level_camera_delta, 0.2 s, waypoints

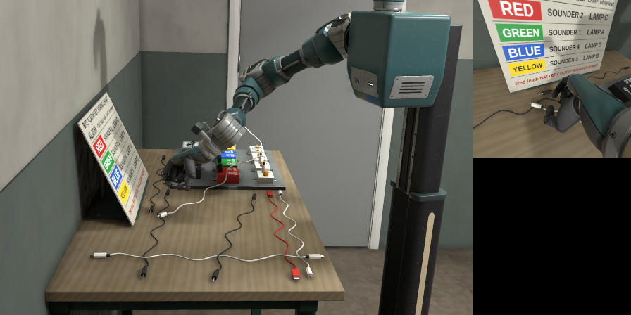R -155 532 1439, -27 89 -35, -79 0 62, 10, tips 18 29 106, 18 64 108, 7 44 74, -10 41 66, -22 39 59. Base. Camera 591, 1 29 96, 100 -3 0

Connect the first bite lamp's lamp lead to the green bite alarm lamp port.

R499526496498502502501t500500500i500500500m500500500r500500501l500500500
